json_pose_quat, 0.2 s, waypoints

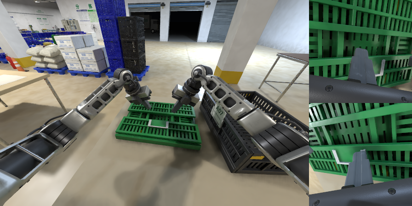R 552 -16 116, 0 40 -91, 3 -91 -40, 0. L 566 118 110, 26 -41 -88, -12 -91 39, 0. Base. Head 9 36. Camera 127 14 455, 80 13 -58, 16 -99 0
{"right": {"position": [0.552, -0.016, 0.116], "rotation": [0.207, -0.978, -0.013, -0.004], "gripper": 0.000}, "left": {"position": [0.566, 0.118, 0.110], "rotation": [0.205, 0.968, -0.031, 0.143], "gripper": 0.000}, "base": [0.000, 0.000, 0.000], "head": [0.162, 0.620]}

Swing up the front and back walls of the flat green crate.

{"right": {"position": [0.561, 0.001, 0.094], "rotation": [0.205, -0.978, 0.003, 0.033]}, "left": {"position": [0.573, 0.110, 0.093], "rotation": [0.198, 0.971, -0.021, 0.130]}}
